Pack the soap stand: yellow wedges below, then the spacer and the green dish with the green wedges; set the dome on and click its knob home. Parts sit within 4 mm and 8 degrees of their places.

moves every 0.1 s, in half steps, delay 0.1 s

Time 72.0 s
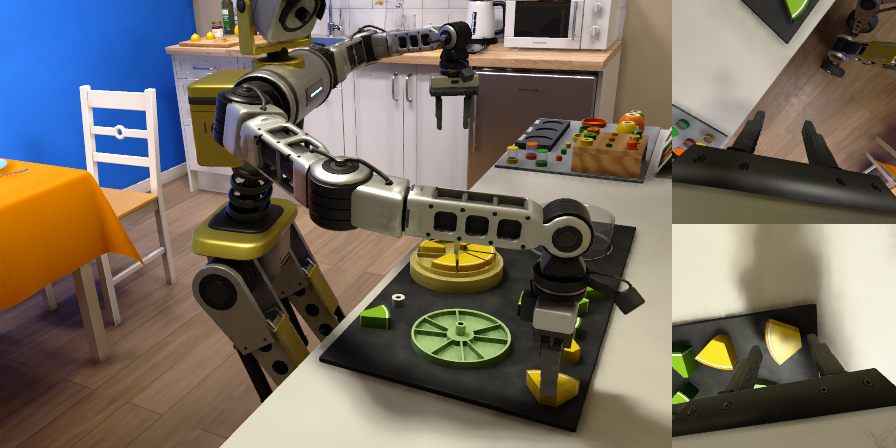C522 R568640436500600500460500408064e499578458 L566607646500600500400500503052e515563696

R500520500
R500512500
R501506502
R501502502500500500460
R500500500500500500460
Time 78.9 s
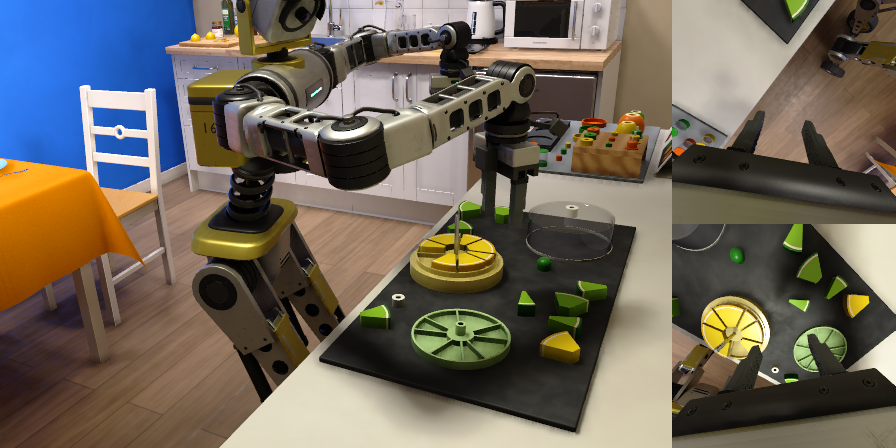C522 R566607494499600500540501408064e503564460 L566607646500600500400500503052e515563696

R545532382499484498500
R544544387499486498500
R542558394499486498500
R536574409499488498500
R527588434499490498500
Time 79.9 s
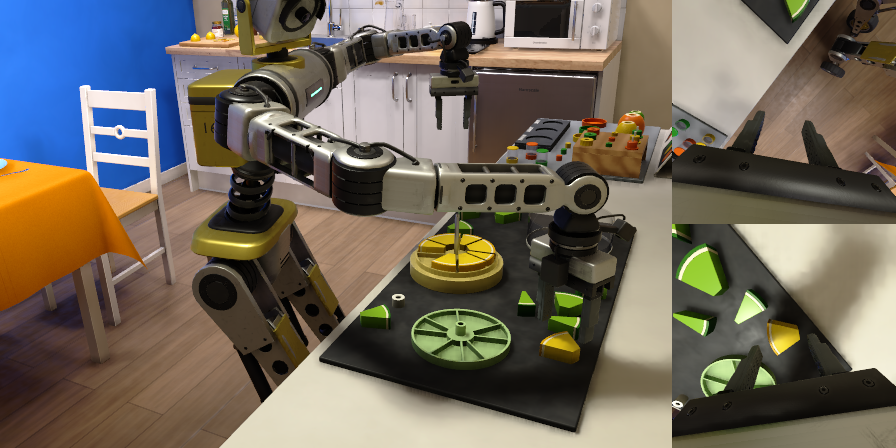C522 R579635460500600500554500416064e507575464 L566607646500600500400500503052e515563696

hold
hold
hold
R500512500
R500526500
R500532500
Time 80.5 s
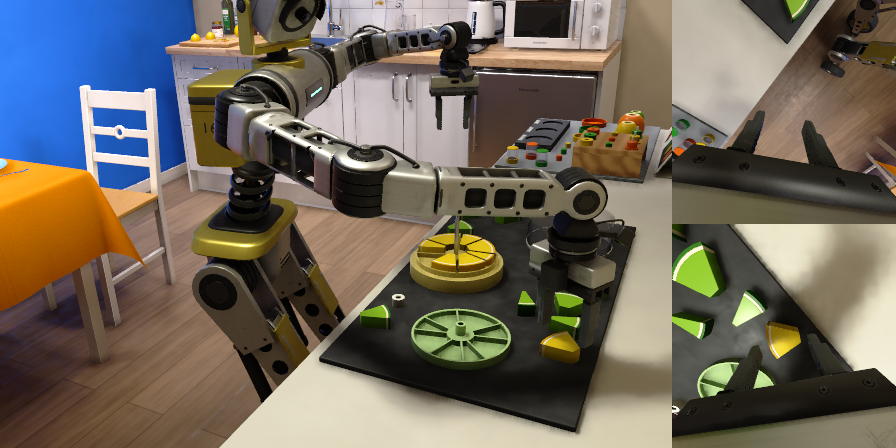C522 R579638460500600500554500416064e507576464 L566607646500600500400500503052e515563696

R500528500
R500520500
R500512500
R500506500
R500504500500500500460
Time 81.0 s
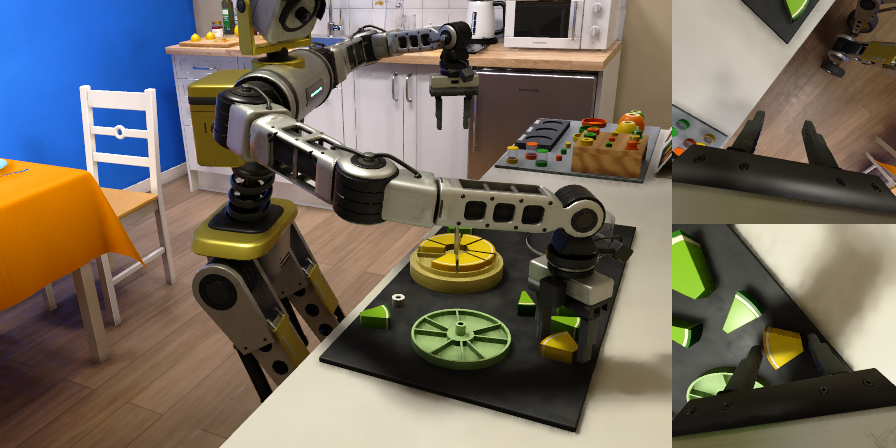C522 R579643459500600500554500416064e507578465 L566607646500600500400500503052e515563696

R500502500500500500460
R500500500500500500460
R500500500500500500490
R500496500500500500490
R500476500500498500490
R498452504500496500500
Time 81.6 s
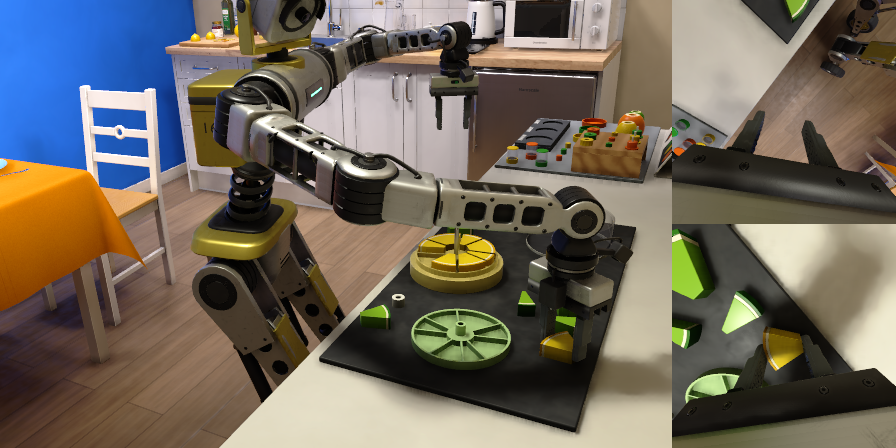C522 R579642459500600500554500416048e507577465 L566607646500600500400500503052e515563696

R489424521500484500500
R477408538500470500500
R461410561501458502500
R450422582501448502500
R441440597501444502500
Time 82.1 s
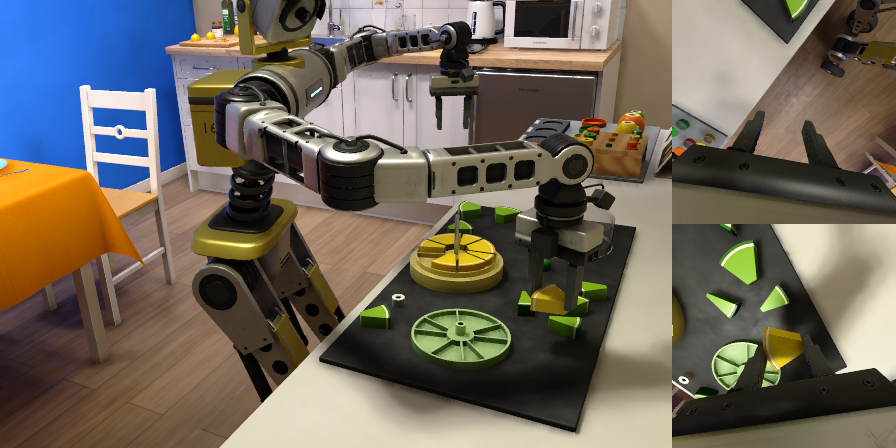C522 R572622470500600499573499432048e500569458 L566607646500600500400500503052e515563696

R436456603501444502500e478480484
R434470607501444502500
R432482611501444502500
R432492611501442502500
R432502611501442502500
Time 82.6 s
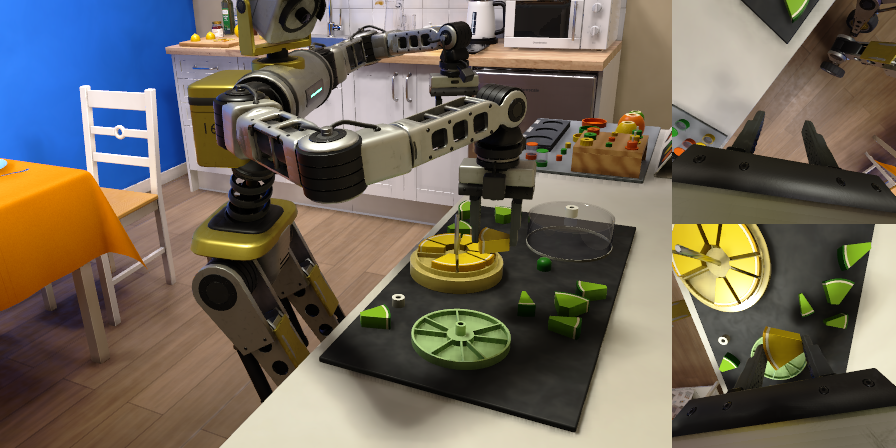C522 R555612498501600499597499477048e497566456 L566607646500600500400500503052e516564696

R433518613501444502500
R437532607501448502500
R450552589501462502500
R465566565501476502500
R483562536
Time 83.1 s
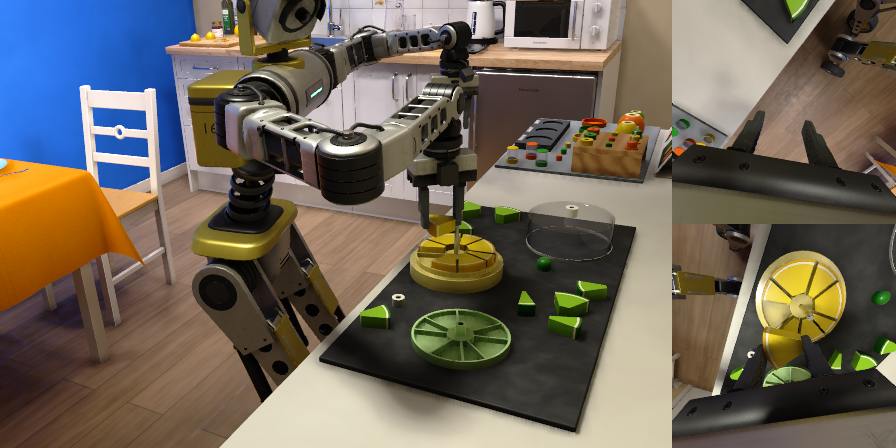C522 R540621524500600500598500521048e505572462 L566607646500600500400500503052e516564696

R497546512
R501528502
R502514499
R500504500
hold
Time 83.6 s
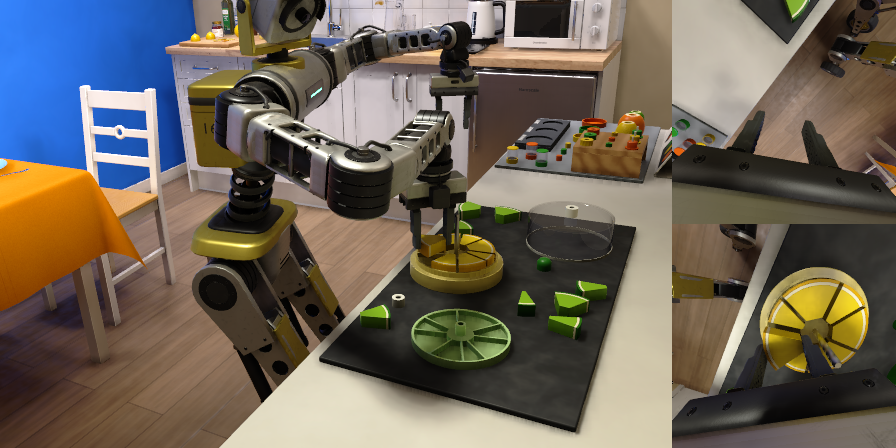C522 R539630527500600500597500523048e505576463 L566607646500600500400500503052e515564696

R500500500500498500500
hold
hold
R501508502
R503516500
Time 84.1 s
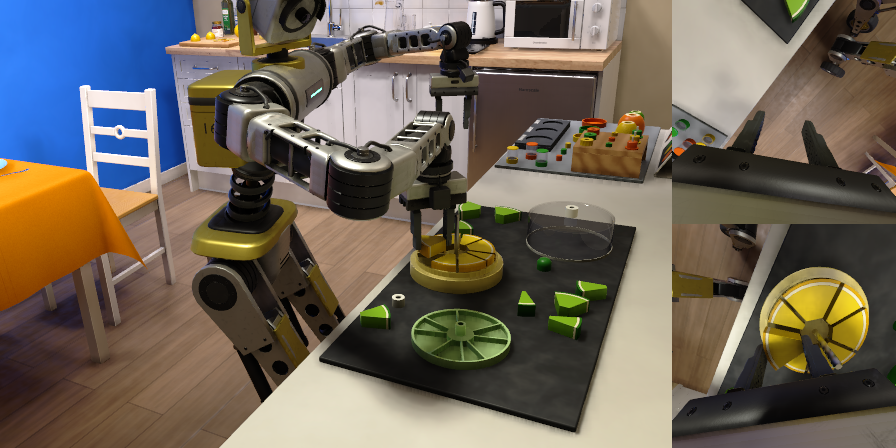C522 R539630527500600500597500524048e505576463 L566607646500600500400500503052e515564696

R503520500
R500518500
R500514500
R500512500
R500510500500502500500
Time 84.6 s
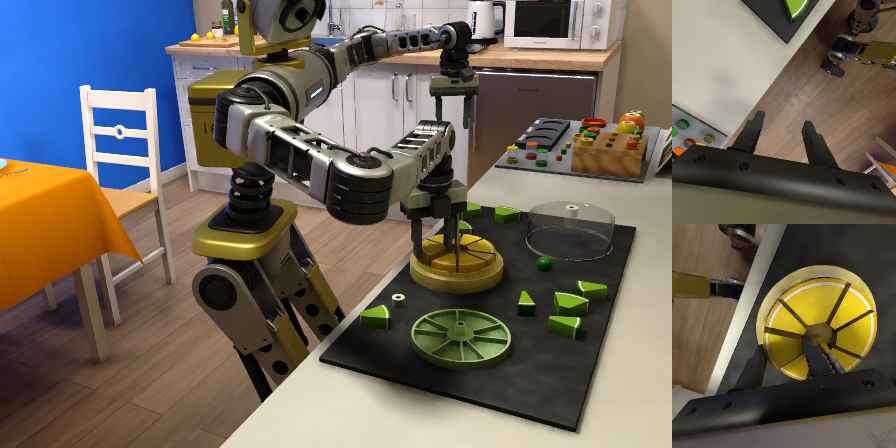C522 R539634527500600500597500524048e505578463 L566607646500600500400500503052e515564696

R500508500
hold
hold
hold
R500500500500500500510
R500500500500500500505
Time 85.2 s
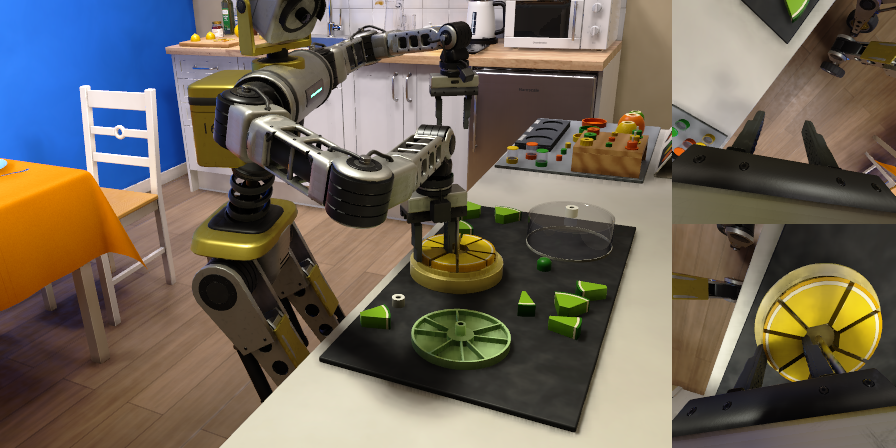C522 R539636527500600500597500523048e505579463 L566607646500600500400500503052e515564696

hold
hold
R499490498
R496472498e499480496
R484462482500510500497
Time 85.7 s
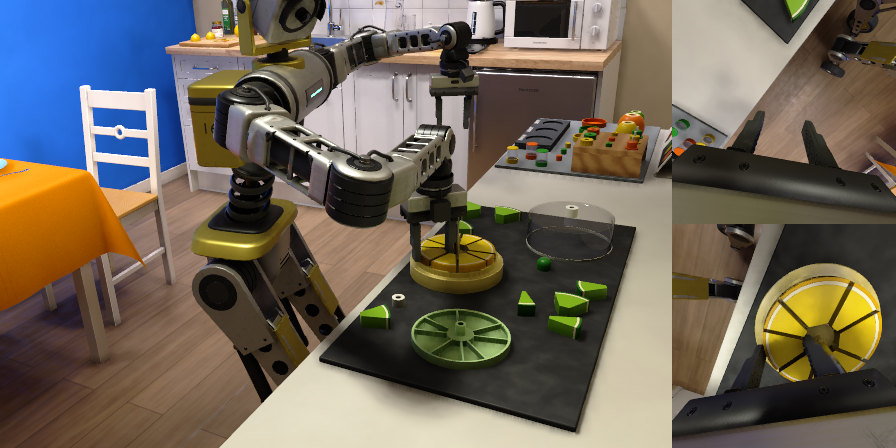C522 R539634527500600500597500523053e505577463 L566607646500600500400500503052e515563696

R466462453500526500500
R448474426500544500488
R437488409500554500500
R437504412501552502500
R447518425500542500500
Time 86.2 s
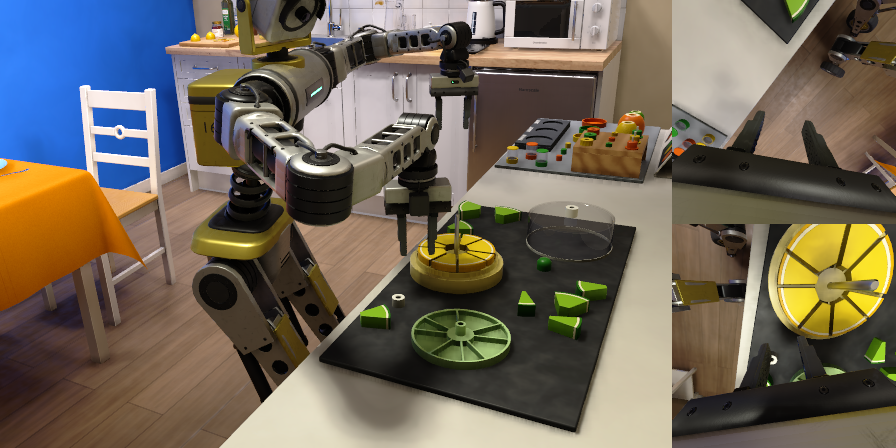C522 R527628510501600500599499489038e482573449 L566607646499600500400499503052e515563696

R464530450498526501500
R484534477498512501500
R498528494
R500518500
R500508500
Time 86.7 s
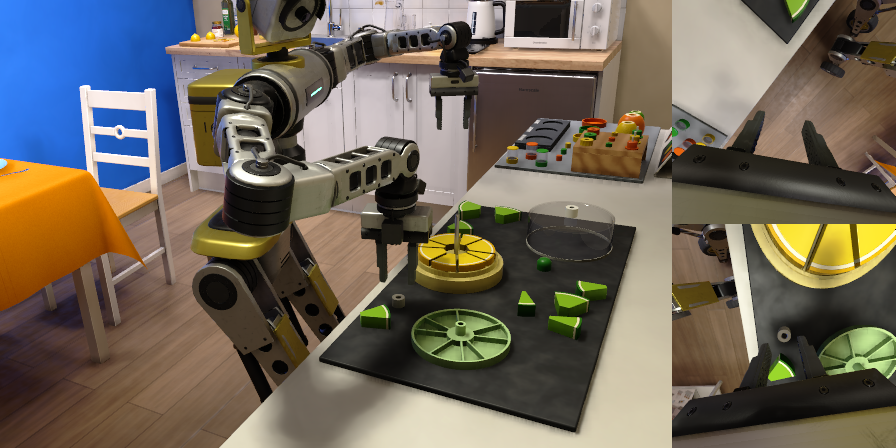C522 R521635501500600500596500473038e473574447 L566607646500600500400500503052e515563696

hold
hold
R501514502
R501526502
R500530500
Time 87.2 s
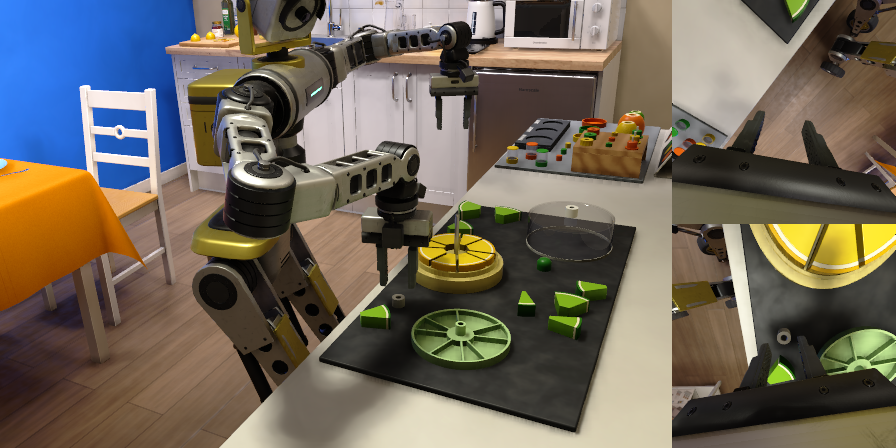C522 R521637501500600500596500473038e473575447 L566607646500600500400500503052e515563696

R500526500
R500518500
R502510499
R502506499
R500504500500500500462
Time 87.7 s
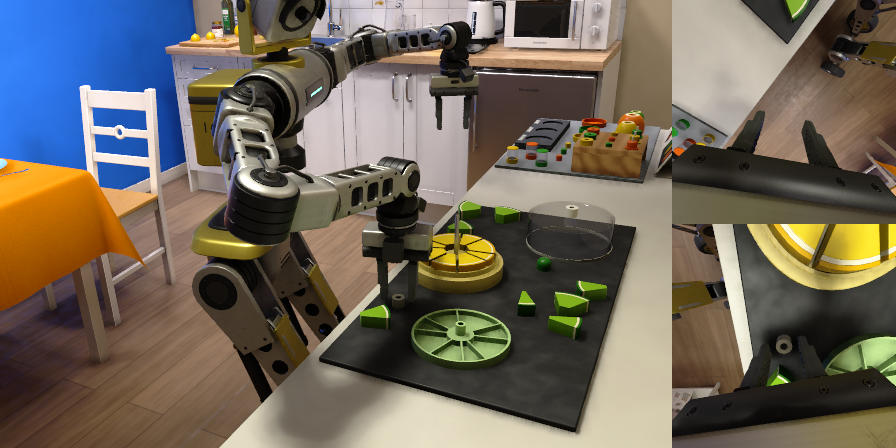C522 R521642501500600500596500473038e474576448 L566607646500600500400500503052e515563696

hold
hold
hold
R500496500
R500478500
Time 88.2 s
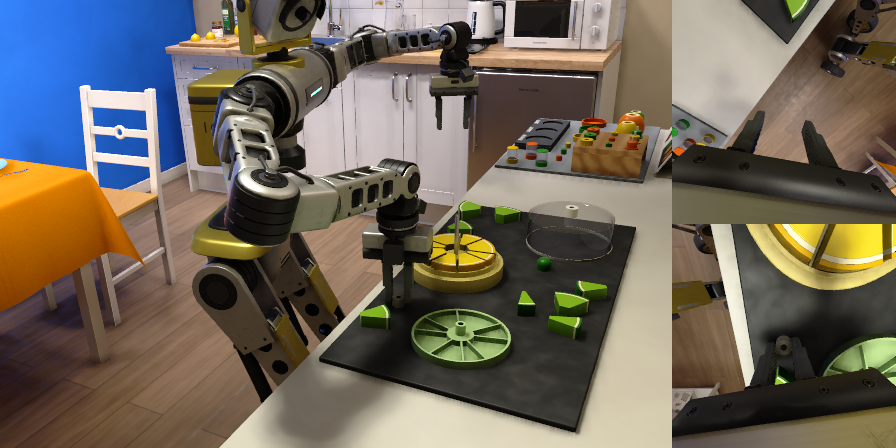C522 R521643501500600500596500473021e474576448 L566607646500600500400500503052e515563696

R501456502
R506426505e509470498
R514404512
R526394528
R539398541
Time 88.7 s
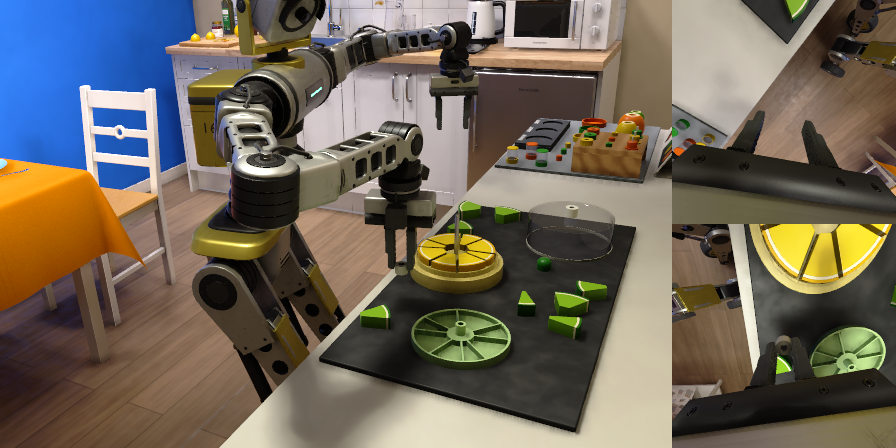C522 R524622504501600500596499473021e478570448 L566607646500600500400500503052e515563696

R555412554
R569428566
R579448575e608472561 Le498500501
R583470580e601478568
R572496573e580490564
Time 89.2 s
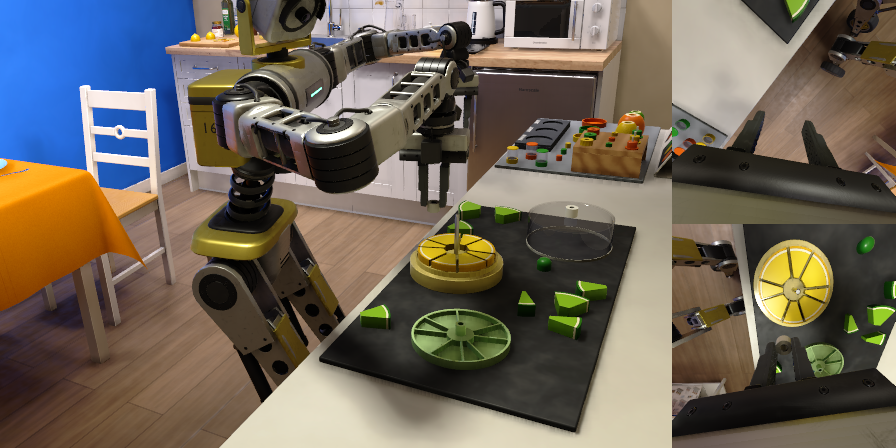C522 R542605522499600500596500473021e505563462 L566607646500600500400500503052e515563696

R557516557
R535528531
R513532510
R501526502
R500512500
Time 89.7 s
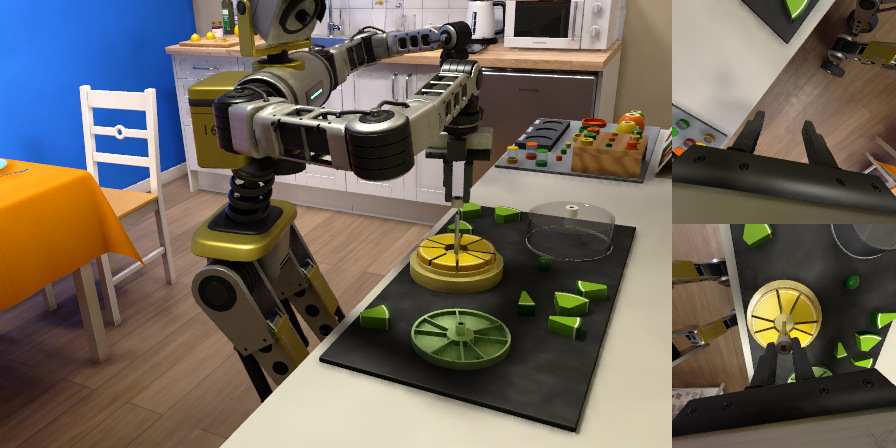C522 R550611530500600500596500473021e513565469 L566607646500600500400500503052e516564696

R500504500
hold
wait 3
R500502497
R500508497
R500512497
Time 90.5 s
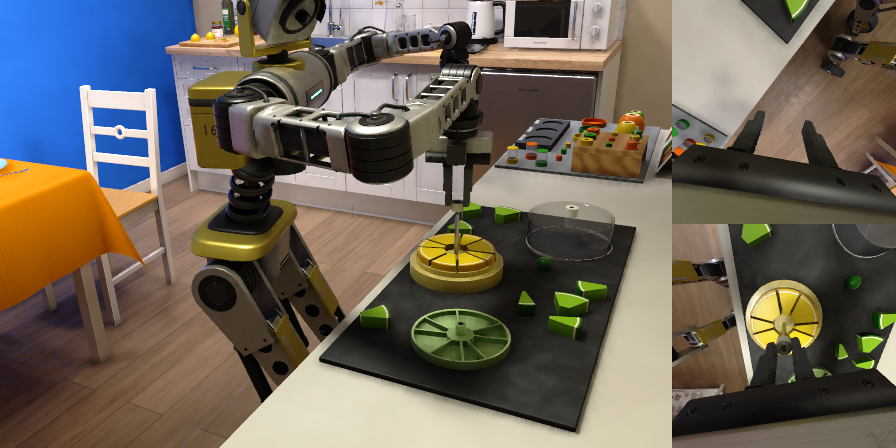C522 R550612530500600500596500473021e513565469 L566607646500600500400500503052e516564696

R499512498
R500510500
R500510500
R500508500
R500504500
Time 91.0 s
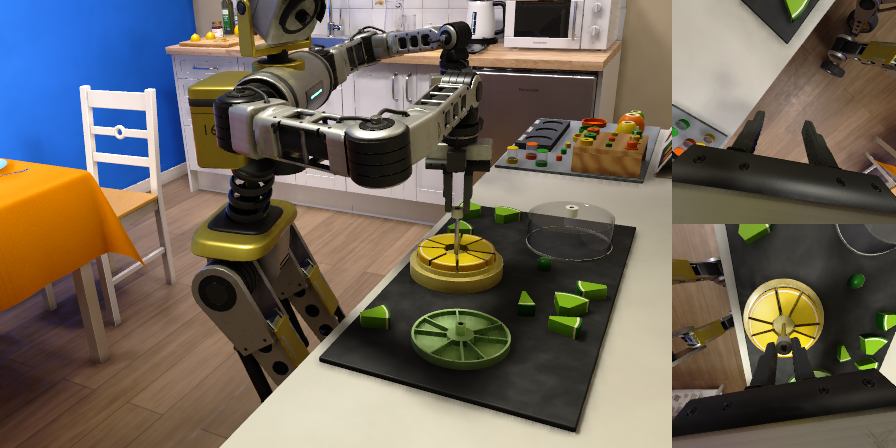C522 R550615529500600500596500473021e512567468 L566607646500600500400500503052e516564696

hold
hold
R500516500
R500532500
R500542500
R500544500
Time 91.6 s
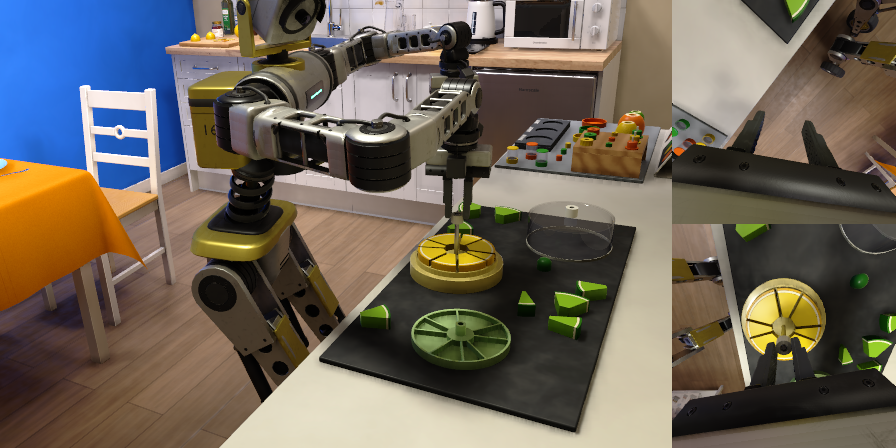C522 R550619529500600500596500473021e512570468 L566607646500600500400500503052e516564696

R500544500
R500544500
R500540500
R500532500
R500520500
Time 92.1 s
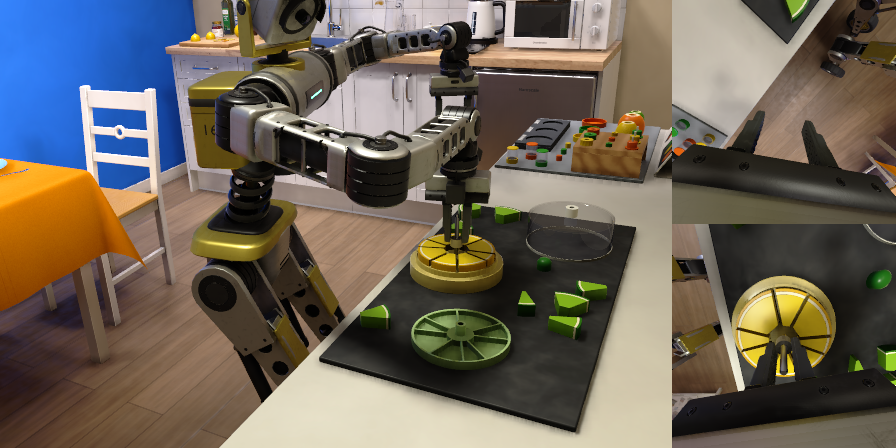C522 R550631529500600500596500473021e512575468 L566607646500600500400500503052e516564696

R500510500
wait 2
R500500500
hold
R500500500500500500510
hold
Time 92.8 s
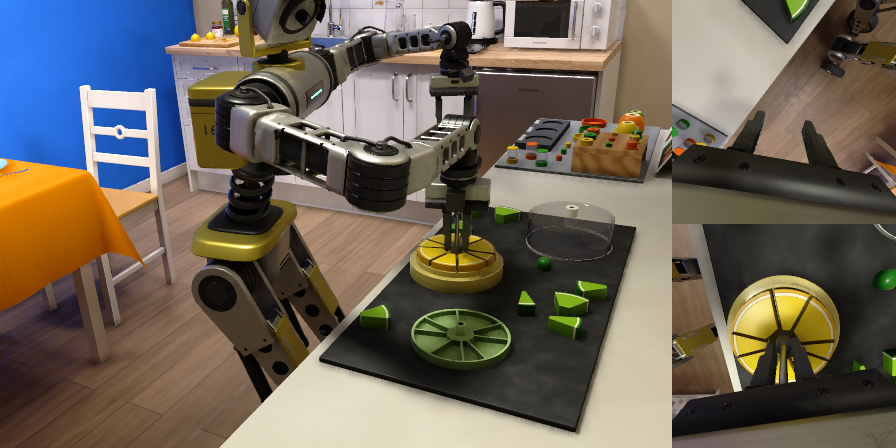C522 R550633529500600500596500473021e512576468 L566607646500600500400500503052e516564696

hold
hold
R500498500
R499480498
R498462491500504500500
R495458461500524500500
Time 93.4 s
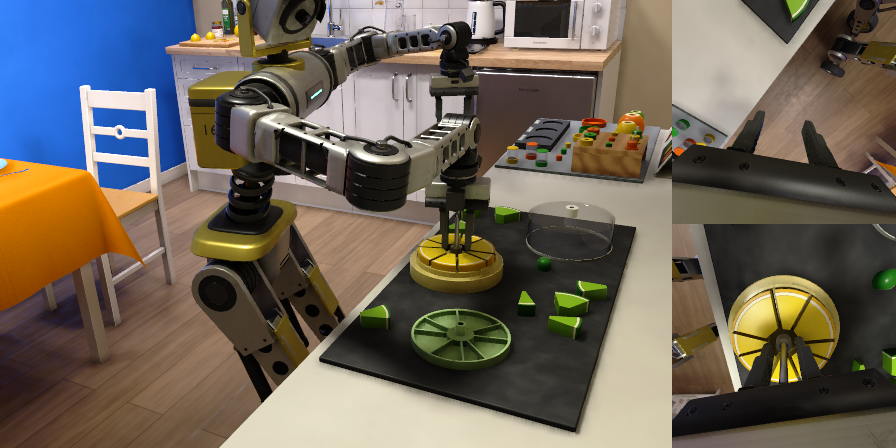C522 R550630529500600500596500473031e511574468 L566607646500600500400500503052e516564696

R491464426500546500500
R486474397500568500500
R483482384500584500500
R484492378501592502500
R484500378500594500500e417492458
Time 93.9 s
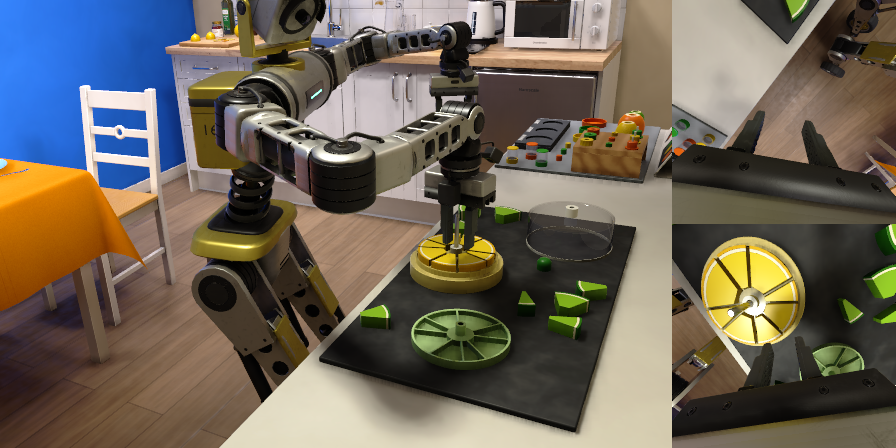C522 R547622505500600500566500425031e493571454 L566607646500600500400500503052e516564696

R483508377498594501500e420490466
R484514381498588501500
R486526397500568500500
R490534419499546498500
R494538454498524501500
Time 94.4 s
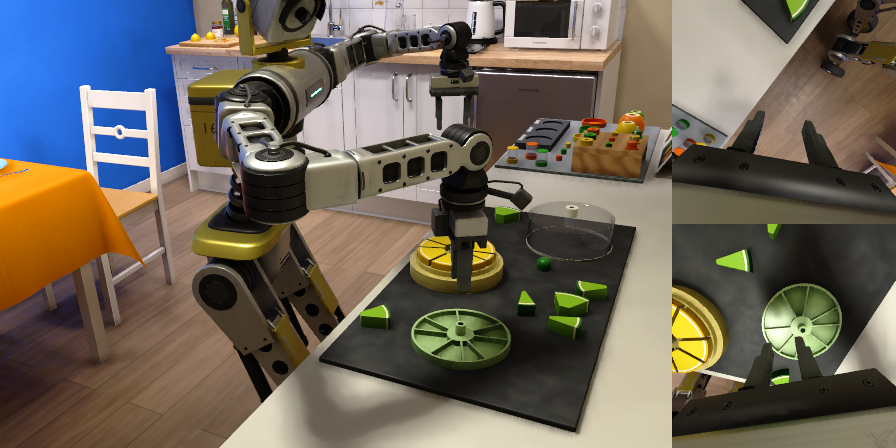C522 R543626475500600501497501400031e475570447 L566607646500600500400500503052e515564696

R498534484
R500524500
R501512502
R500504500
hold
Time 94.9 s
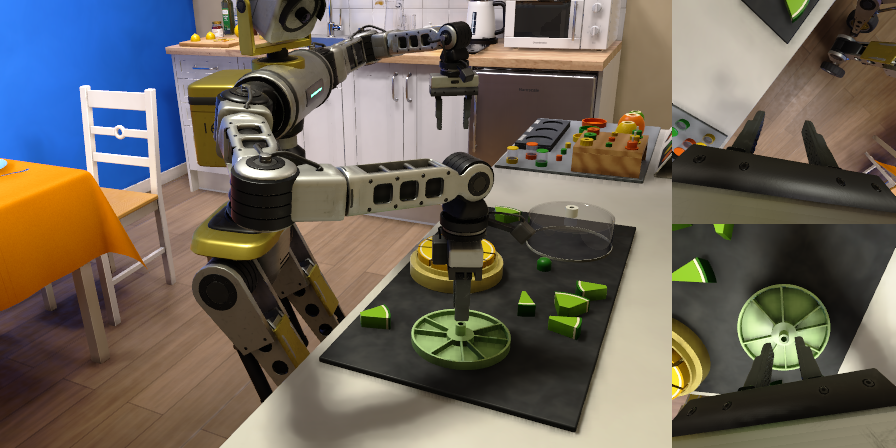C522 R543633471499600500490500400031e475572447 L566607646500600500400500503052e515563696

hold
hold
R500514500
R500530500
R500536500
R500532500
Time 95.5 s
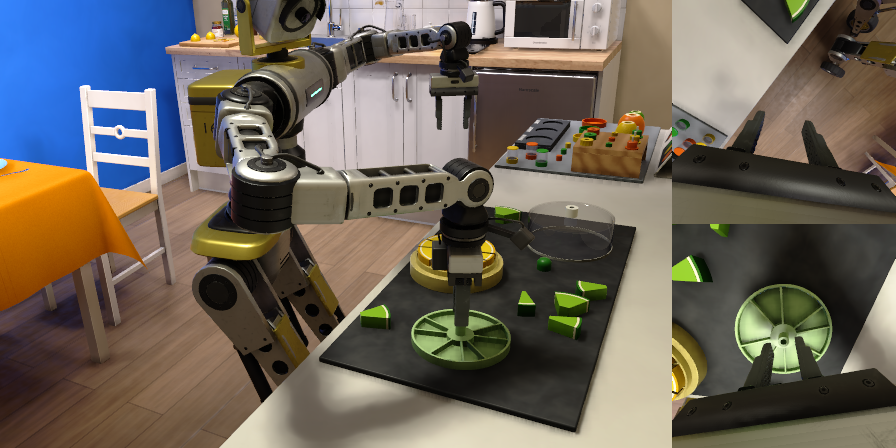C522 R543637471499600500490500400031e475573448 L566607646500600500400500503052e515563696

R501522502
R500512500
R500506500
R500504500499500498469
hold
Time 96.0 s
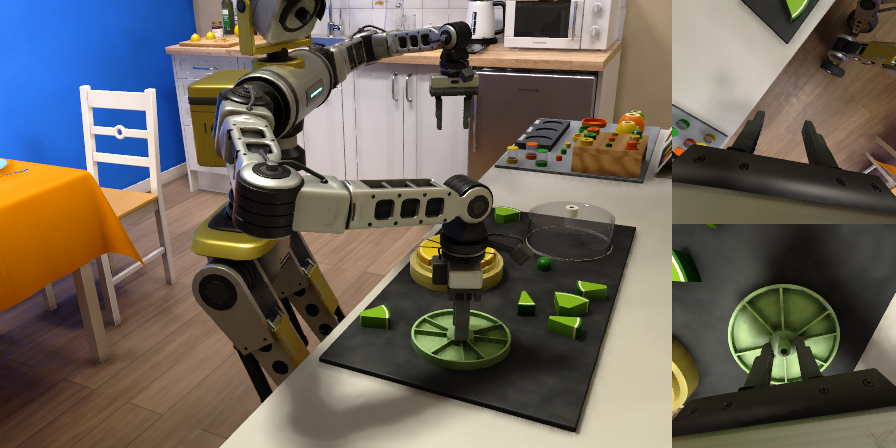C522 R543641471499600500490500400031e476575448 L566607646500600500400500503052e515563696

hold
hold
R498496501
R498478501500498500500
R501454502502492499500
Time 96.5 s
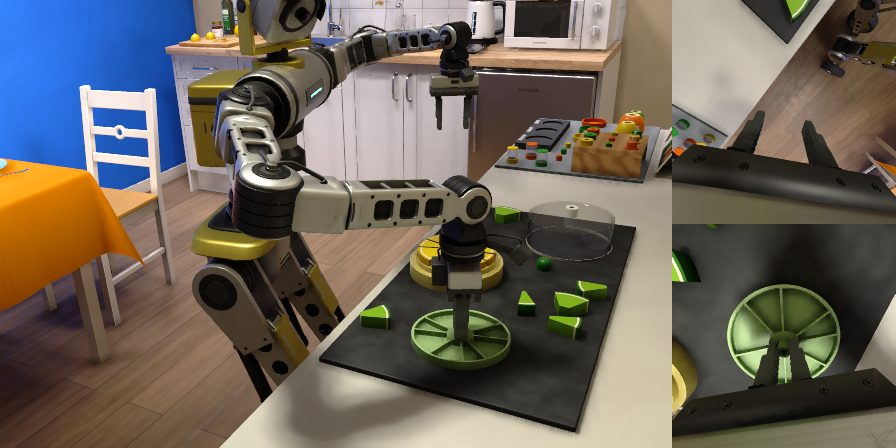C522 R542641471500600499490499400015e475574448 L566607646500600500400500503052e515564696

R503426508502468499500
R503406518500440500500
R506400534498420501500e516466501
R507406548500408503500
R509416564501402502500
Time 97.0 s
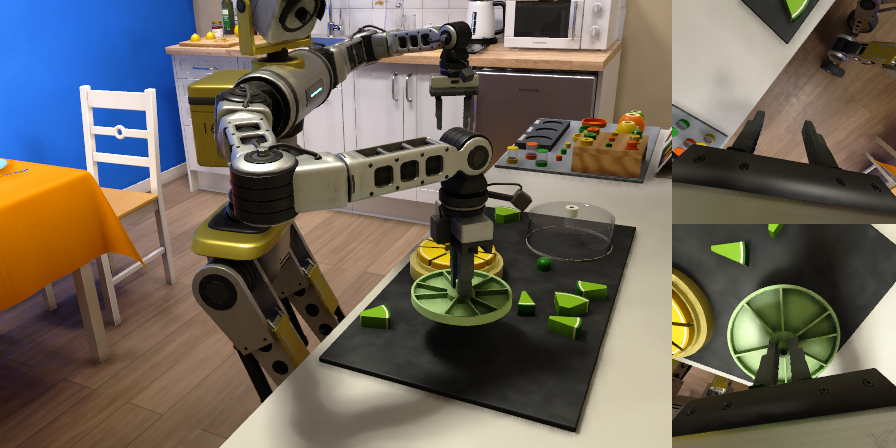C522 R543619477500600500538499408015e478567448 L566607646500600500400500503052e515563696

R510426575500400500500
R511438585500400500500
R512450594500402500500
R513462599500402500500
R514472603500400500500e572484540
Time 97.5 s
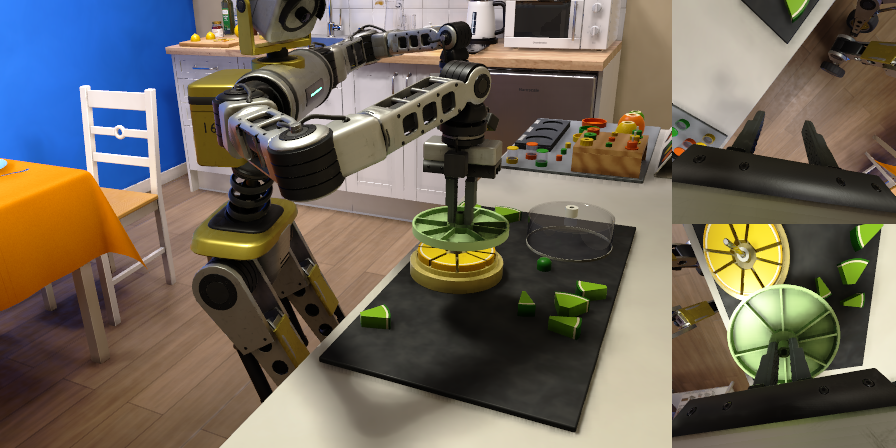C522 R546602499500600500597500475015e494563454 L566607646500600500400500503052e515563696

R514484606501400502500e571484546
R514496606501406502500e568480551
R514512596500430500500e559484550
R510524578502456499500e548494546
R506532546502478499500
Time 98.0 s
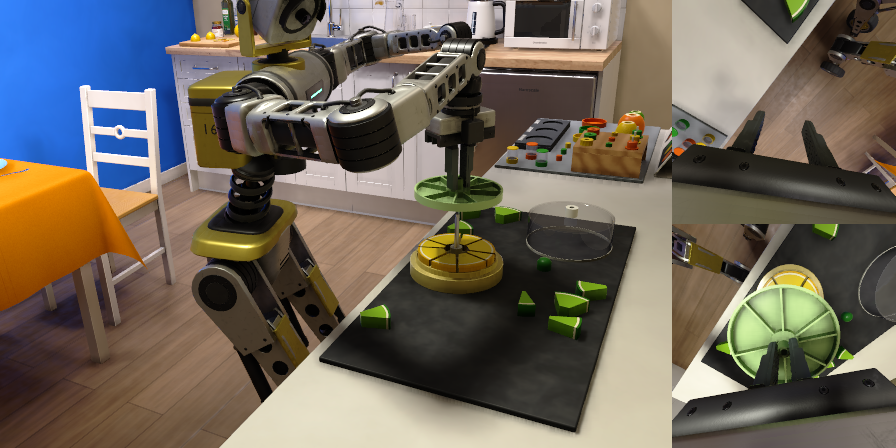C522 R550601526500600499586500552015e512559468 L566607646500600500400500503052e516563696

R502534516502492499500
R501524502
R502512499
hold
hold
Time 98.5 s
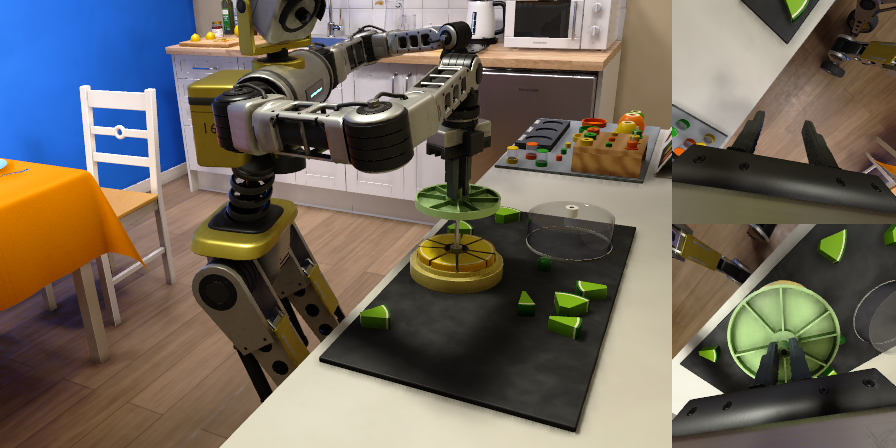C522 R550607530500600500582500557015e513561469 L566607646500600500400500503052e515564696

hold
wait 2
R499508498
R499516498
R500520500
R500516500
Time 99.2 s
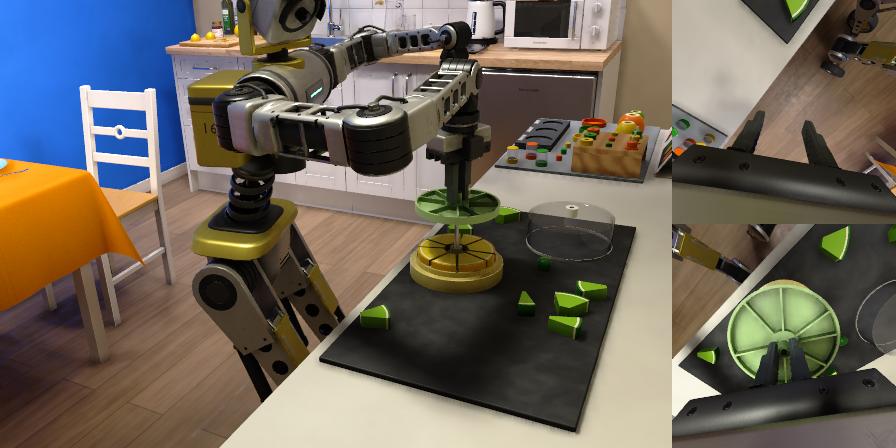C522 R550610529500600500582500557015e512563468 L566607646500600500400500503052e515564696

R498514501
R500512500
R500510500
R500506500
R500504500
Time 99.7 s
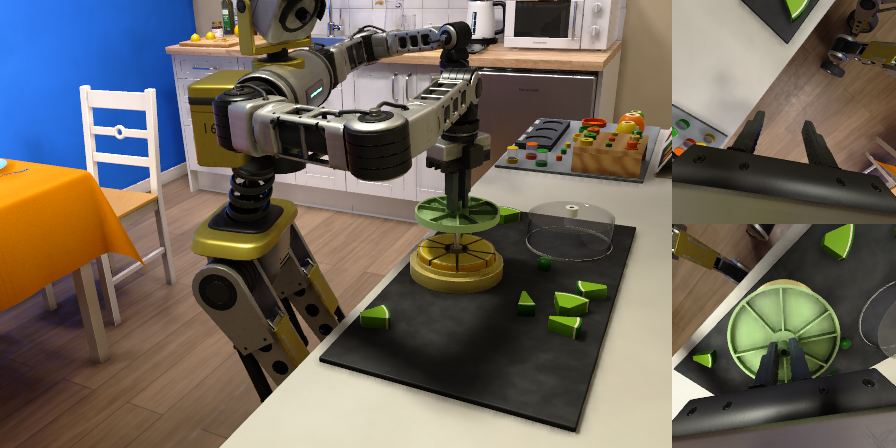C522 R550613530500600500582500557015e512564468 L566607646500600500400500503052e515564696

hold
hold
hold
R500516500
R500534500
R498544501
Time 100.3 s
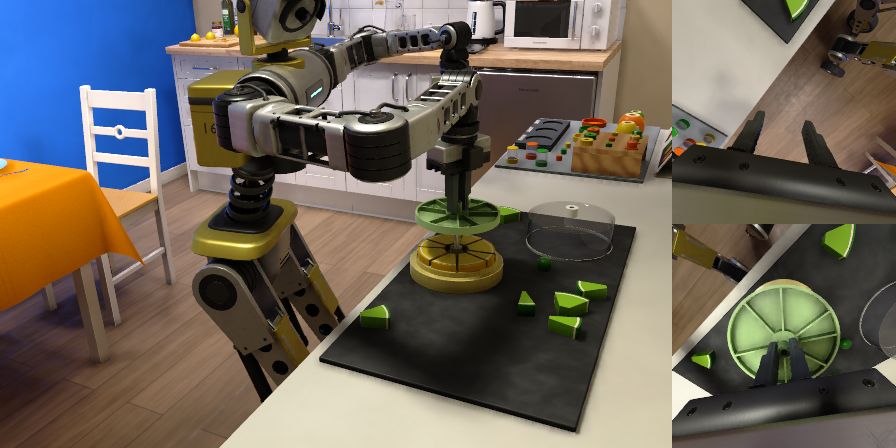C522 R550616529500600500582500557015e512566468 L566607646500600500400500503052e515564696

R500544500
R500542500
R500536500
R500524500
R500512500
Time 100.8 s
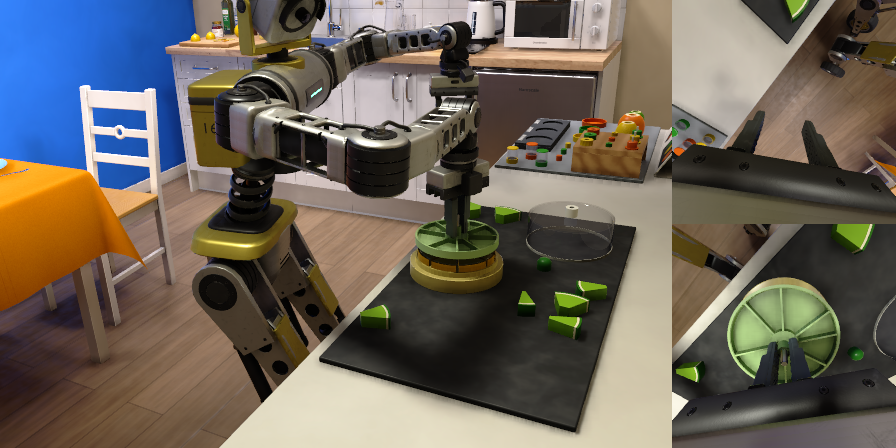C522 R550627530500600500582500557015e512571468 L566607646500600500400500503052e515564696

R500504500
hold
hold
R500500500500500500510
hold
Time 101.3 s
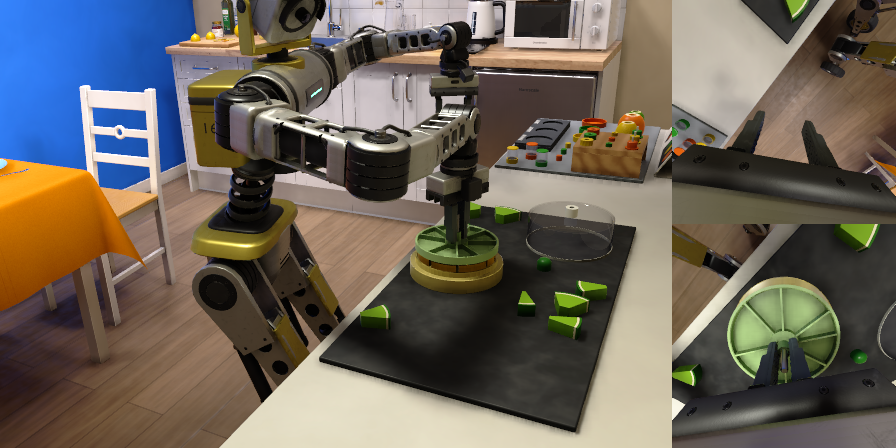C522 R550628529500600500582500557020e512572468 L566607646500600500400500503052e515564696

hold
hold
R500488500
R502468496
R514458476500510500500
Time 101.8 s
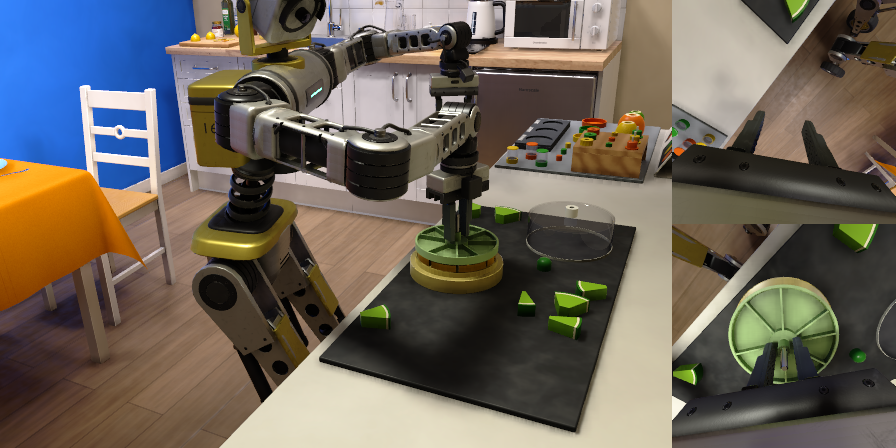C522 R550625529500600500582499557025e512570468 L566607646500600500400500503052e515564696

R534460443498528501500
R555470414500544500513
R564482397500558500500
R568494389500566500524
R570502388500568500500
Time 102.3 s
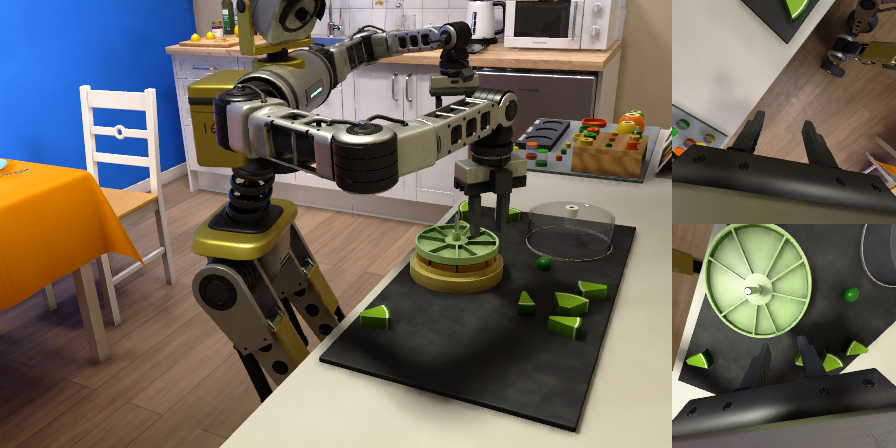C522 R564618507500600500598500517063e507567463 L566607646500600500400500503052e515564696

R570512388500566500500
R569522390499566498503
R564538400499562498500
R557556413497550500500
R541564438497534500500
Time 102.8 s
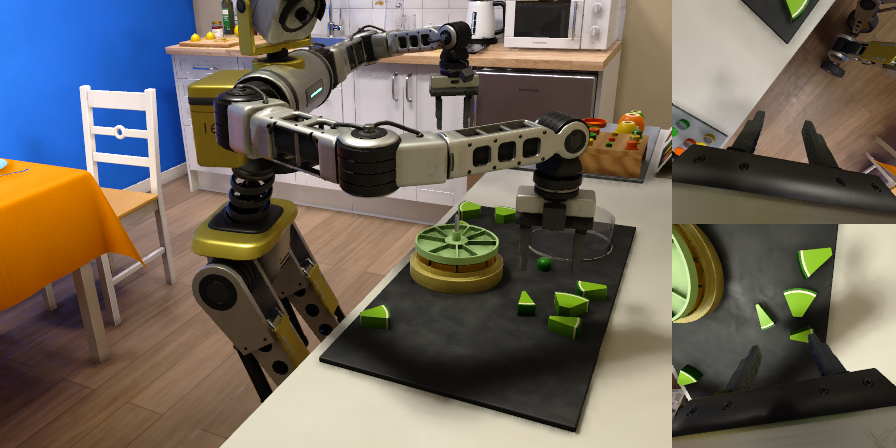C522 R582626479499600501592501461065e511570467 L566607646500600500400500503052e515564696

R519558470499516498500
R505542494
R501524502
hold
R500504500
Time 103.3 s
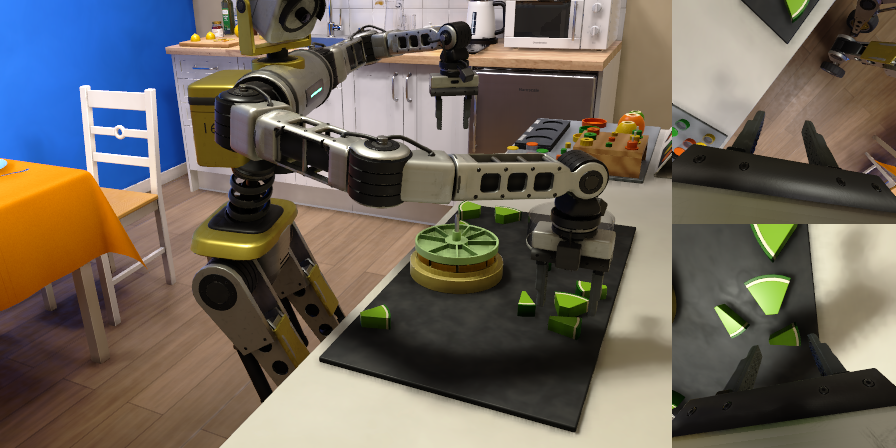C522 R584635475500600500589500455065e513574469 L566607646500600500400500503052e515564696

hold
R500500500
hold
R500506500
R500520500
R502530499
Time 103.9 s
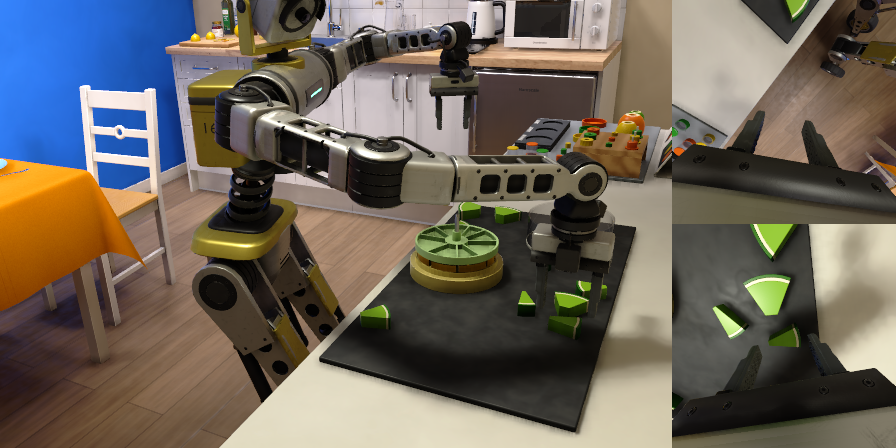C522 R584637475500600500589500455065e513575469 L566607646500600500400500503052e515564696

R500530500
R500524500
R500516500
R500510500
hold
